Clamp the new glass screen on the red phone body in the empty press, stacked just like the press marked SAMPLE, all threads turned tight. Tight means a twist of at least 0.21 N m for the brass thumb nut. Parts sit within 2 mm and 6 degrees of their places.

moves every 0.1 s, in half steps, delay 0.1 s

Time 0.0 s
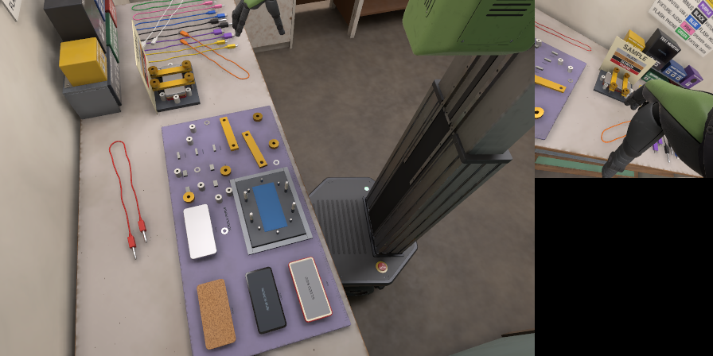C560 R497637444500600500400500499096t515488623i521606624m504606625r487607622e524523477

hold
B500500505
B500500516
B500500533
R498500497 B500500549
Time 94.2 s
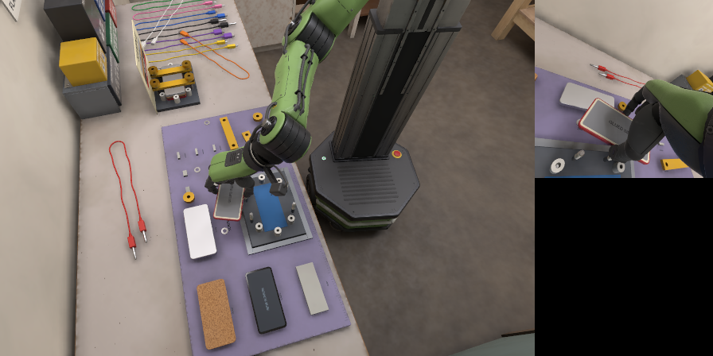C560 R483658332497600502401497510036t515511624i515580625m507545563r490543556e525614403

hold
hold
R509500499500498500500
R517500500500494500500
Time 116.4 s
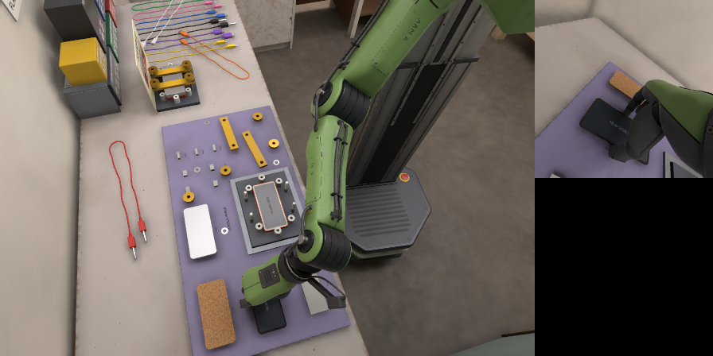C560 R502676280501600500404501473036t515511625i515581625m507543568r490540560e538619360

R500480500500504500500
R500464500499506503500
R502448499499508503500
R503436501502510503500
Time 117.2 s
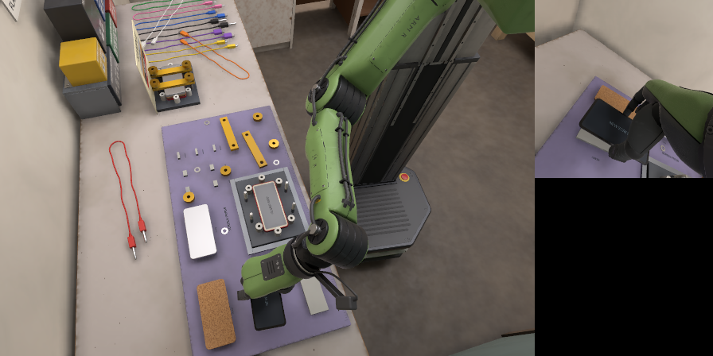C560 R502660280498600501402498481036t515511625i515581625m507544566r490541558e535616359

hold
hold
B499500499
B490500489
B475501472
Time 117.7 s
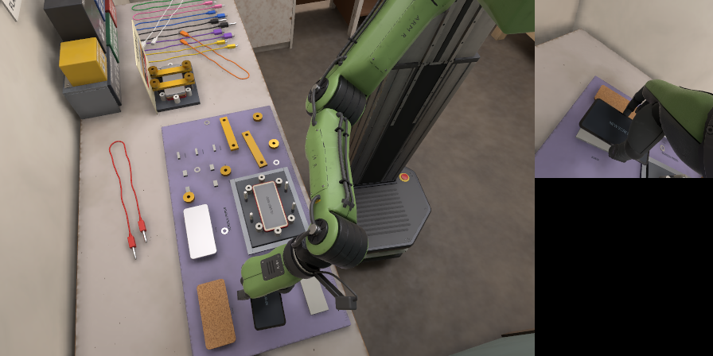C560 R502660280498600501402498481036t515511625i515581625m507544566r490541558e535616359

R496496508 B461502455
B454502448
B456502452
B467501465
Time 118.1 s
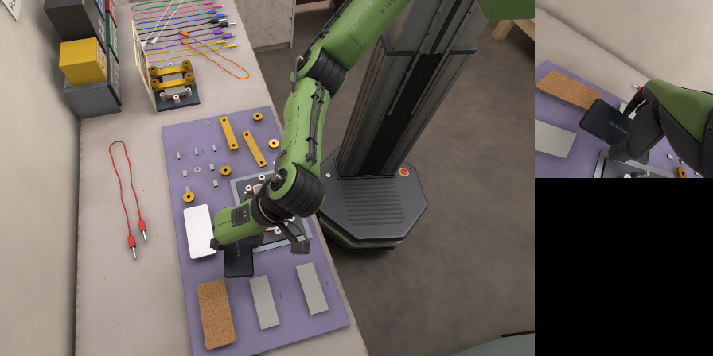C560 R485660308498600501400498492036t515511625i515581625m507544566r490541558e527616383

B484500484
R505504487
hold
hold
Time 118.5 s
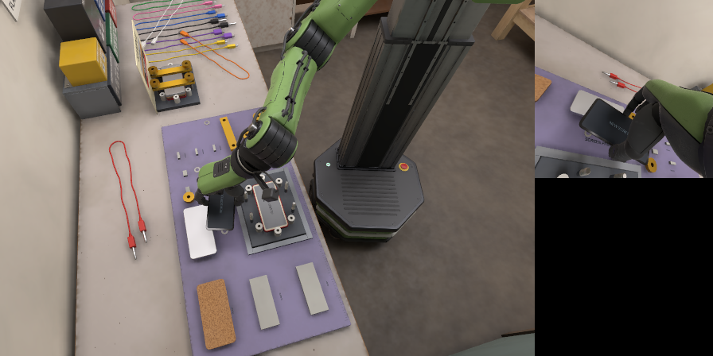C560 R478660326498600501400498498036t515511625i515581625m507544566r490541558e525616398

hold
hold
hold
hold
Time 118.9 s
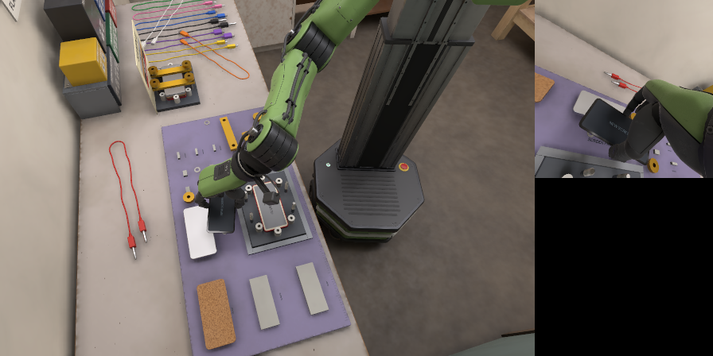C560 R478660326498600501400498498036t515511625i515581625m507544566r490541558e525616397

R507500500
R518498505500498500500
R534498511501494502500
R551498514501490502500
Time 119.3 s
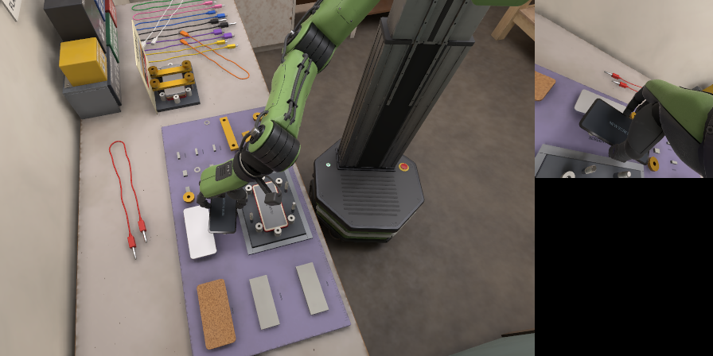C560 R479660326498600501400498498036t515511625i515581625m507544566r490541558e525617398

R573502518500484500500
R588508522500478500500
R590516526501474497500
R581526522499472496500
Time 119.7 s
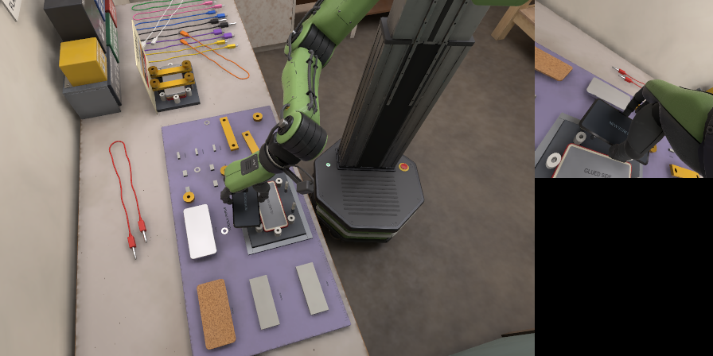C560 R493660329497600501401497487036t515511625i515581625m507544566r490541558e527622407

R551538511499480496500
R520542501499490496500
R505528497
R502512499
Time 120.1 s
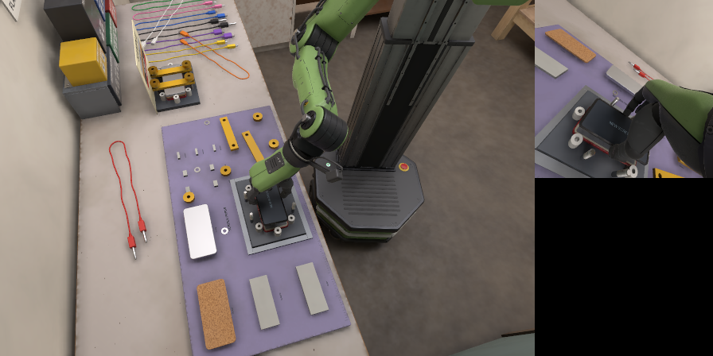C560 R504667333499600500404499473036t515511625i515581625m507544566r490541558e530626414

hold
hold
R502500499
hold
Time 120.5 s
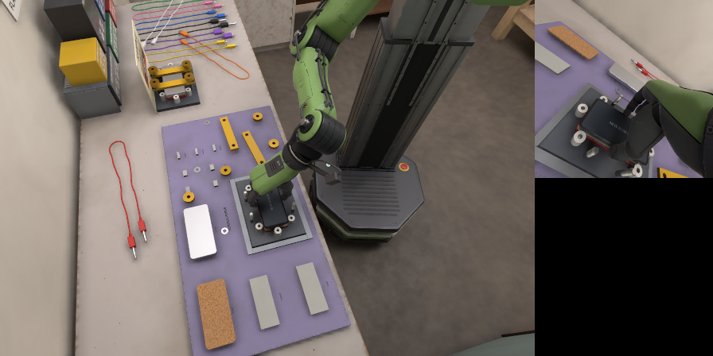C560 R504668333500600500404500473036t515511625i515581625m507544566r490541558e530627414

hold
R500498500500500500500
hold
hold
R500498500
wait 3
R500502500
R498504501
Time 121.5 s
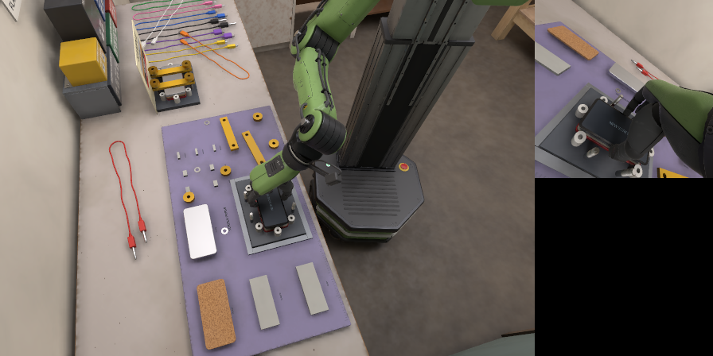C560 R504668332500600500404500473036t515511625i515581625m507544566r490541558e531626414

R498506501
R499506503
R501506502
hold
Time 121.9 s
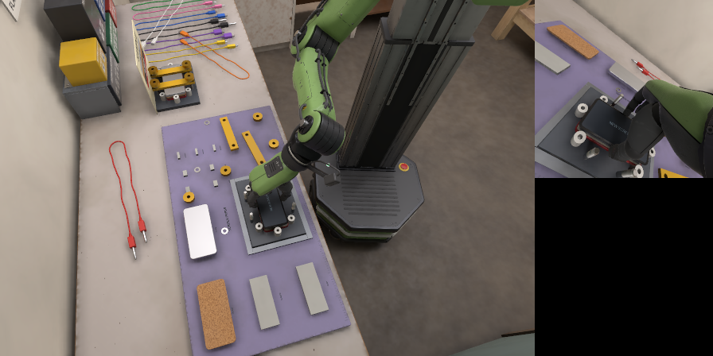C560 R504669333500600500404500473036t515511625i515581625m507544566r490541558e531627414

R500504500
R500504500
R500504500
R502502499500500500500
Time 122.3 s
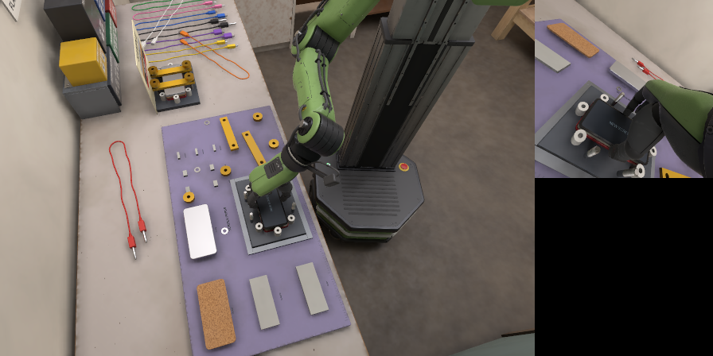C560 R504670333500600500404501473036t515511625i515581625m507544566r490541558e531627414

hold
hold
R500502500
R500504500
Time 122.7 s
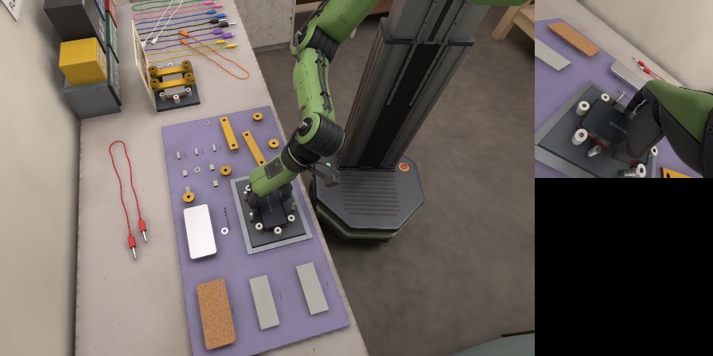C560 R504671333501600500404501473036t515511625i515581625m507544566r490541558e531627414

R500508500
R500508500500500500500
hold
hold
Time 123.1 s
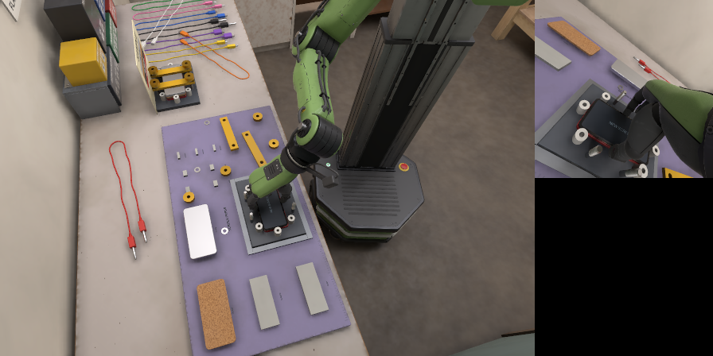C560 R504672333501600500404501473036t515511625i515581625m507544566r490541558e531627414

hold
hold
Rt500505499i501496500m500500499r500501500
Rt500502500i500499500
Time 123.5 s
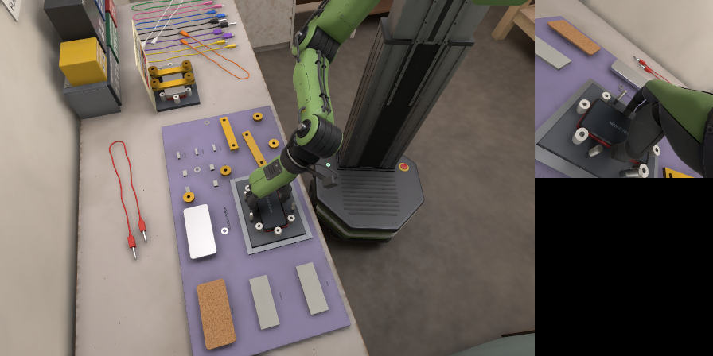C560 R504672333501600500404501473036t515511625i515581625m507544566r490541558e531627414

Rt500499500i500501500m500500501r500499500
Rt500498500i500502500m500500501r500499500
Rt500497500i500503500
Rt500496500i500504500
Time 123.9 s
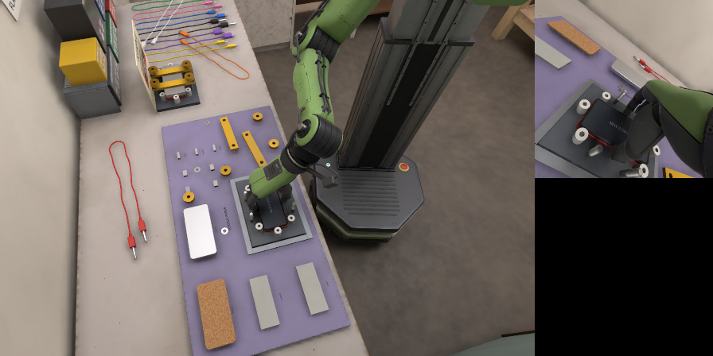C560 R504672333501600500404501473038t515510625i515583625m507544566r490541558e531627414

Rt500494500i500507500m500499503r500500503
Rm500499505r500499505
Rm500500506r500499506
hold
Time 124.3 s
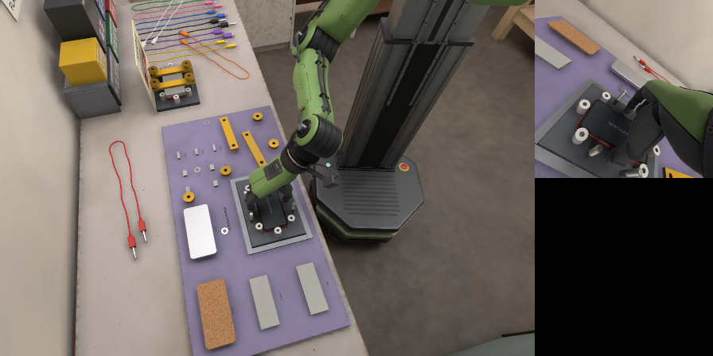C560 R504672333501600500404501473047t515504625i515589625m507543569r490540561e531627414

Rm500500503r500500503
hold
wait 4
R503502501
hold
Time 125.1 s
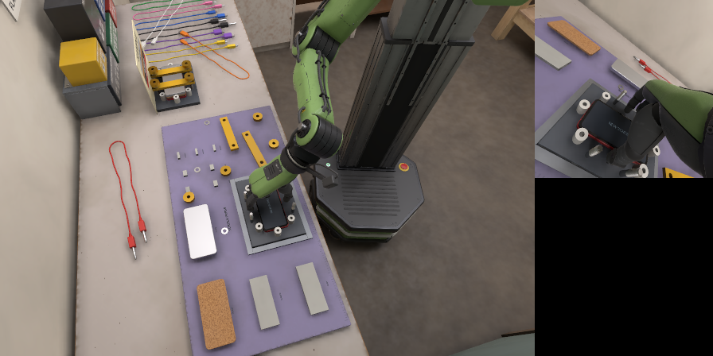C560 R504672333501600500404501473048t515503625i515590625m507543574r490540566e531627414

hold
R500500500500500500500
R500498500
R500492500500502500500
R500482500501504502500
R500470500501504502500
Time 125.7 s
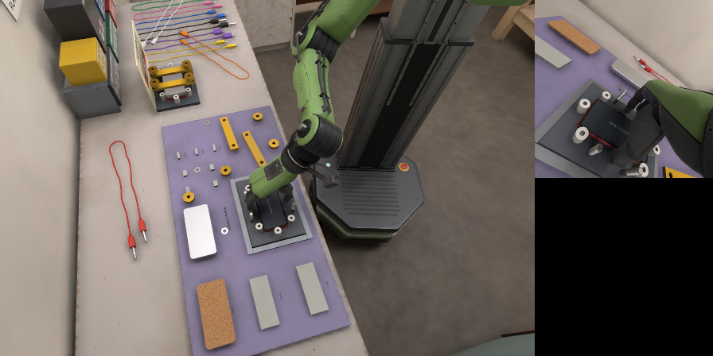C560 R504672333501600500404501473048t515503625i515590625m507543574r490540566e531627414

R502458499501506502500
R502446499499508503500
R500440500501510504500
R500460500
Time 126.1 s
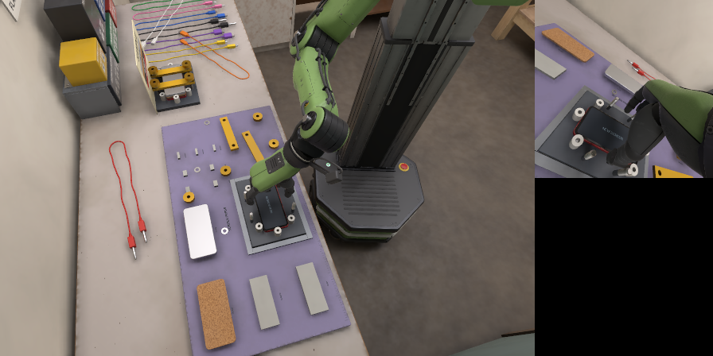C560 R504664333500600501403500477048t515503625i515590625m507543574r490540566e530626412

R500484500
hold
hold
B501500500
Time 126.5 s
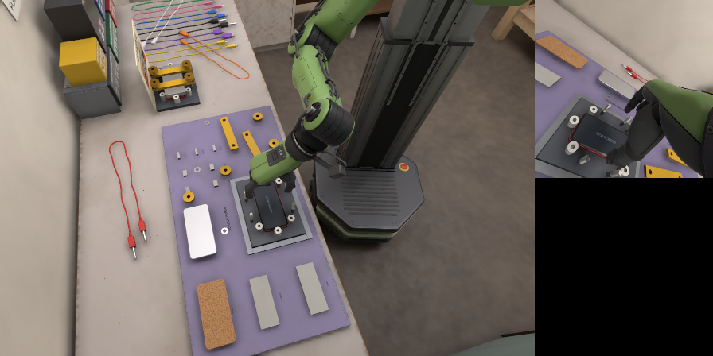C560 R504658333499600501402499480048t515503625i515590625m507543574r490540566e529624411

B508500500
B521500500
B536500502
B549500504
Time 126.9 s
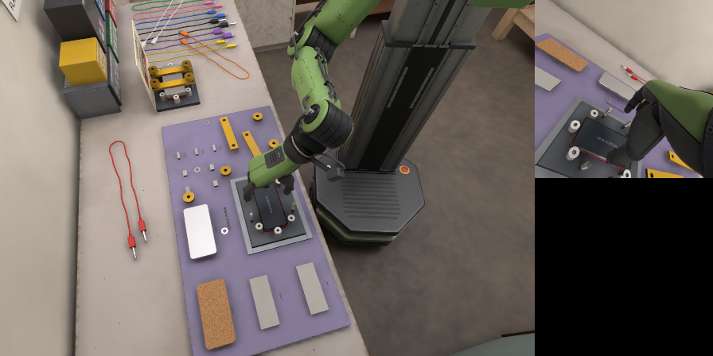C560 R503658329498600501402499481048t515503625i515590625m507543574r490540566e528624408

B557501504
B561501503
B560501502
B554500500
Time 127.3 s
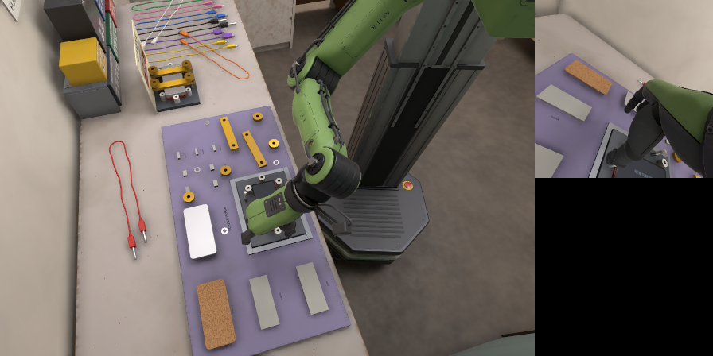C560 R503658303499600501402499480048t515503625i515590625m507543574r490540566e528624385

B544500500
B531500500
B515500500
hold
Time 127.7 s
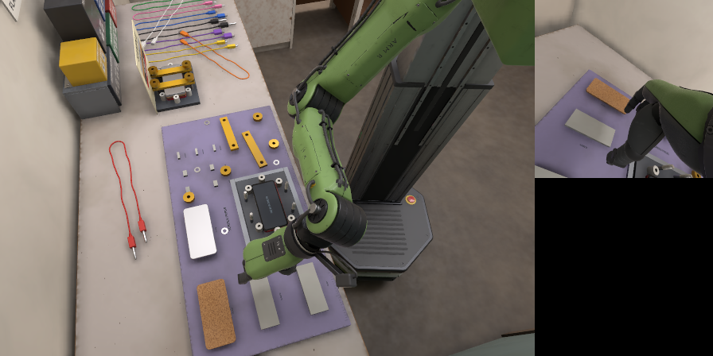C560 R502659286499600502402499480048t515503625i515590625m507543574r490540566e527624366

hold
hold
hold
hold
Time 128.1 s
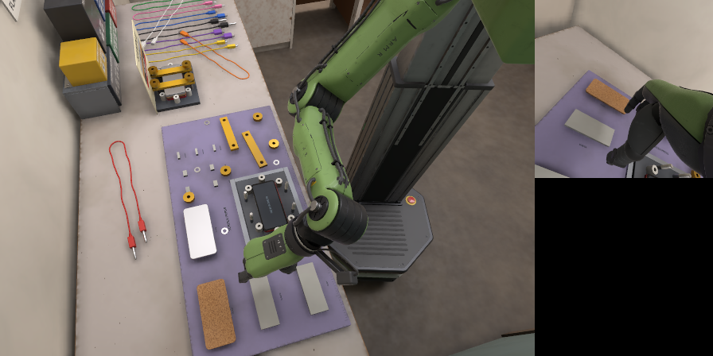C560 R502658288499600501402499480048t515503625i515590625m507543574r490540566e527624365

hold
hold
hold
hold
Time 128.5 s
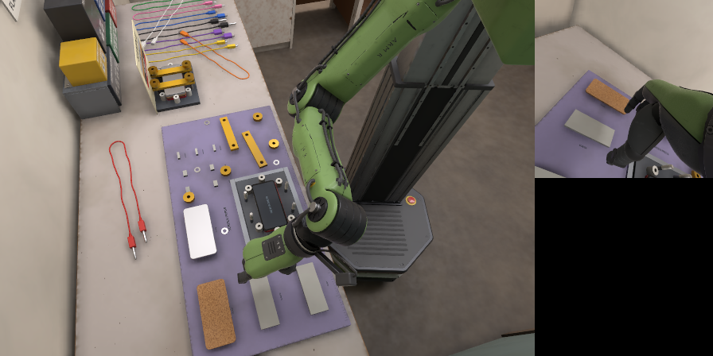C560 R502658288499600501402499480048t515503625i515590625m507543574r490540566e527624365

hold
R495502496
R485502493
R475504488501502502500
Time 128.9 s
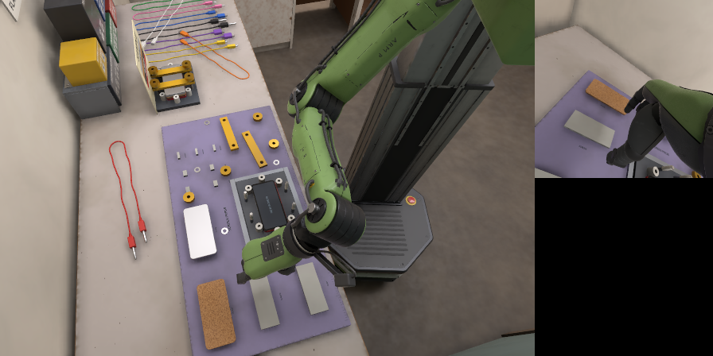C560 R501659287498600501402499480048t515503625i515590625m507543574r490540566e527624365

R463508482
R445516472
R431524467499500503500
R427534465498496501500
